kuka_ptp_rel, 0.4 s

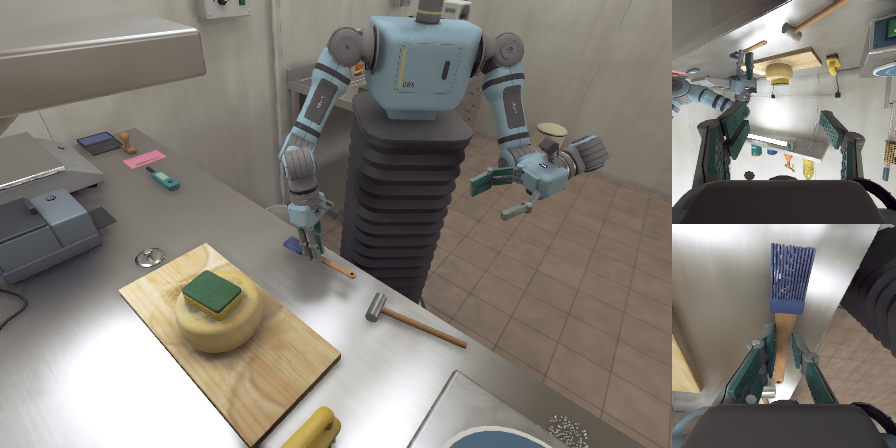R joints 18 26 101 38 -110 133, 396 -293 50, 11 17 -98, -83 55 0, 20. L joints 30 12 100 77 -90 133, 462 60 248, 23 -91 -34, 97 25 -1, 90. Torso joints 462. Camera 1026 -328 639, -78 10 -62, 8 100 5

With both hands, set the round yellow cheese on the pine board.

R: PTP_REL {A1 0.74, A2 -8.92, A3 -3.27, A4 -10.86, A5 2.48, A6 3.61}
R: GRIP(1.1)
L: PTP_REL {A1 0.00, A2 -0.23, A3 0.17, A4 -0.27, A5 -0.11, A6 0.13}
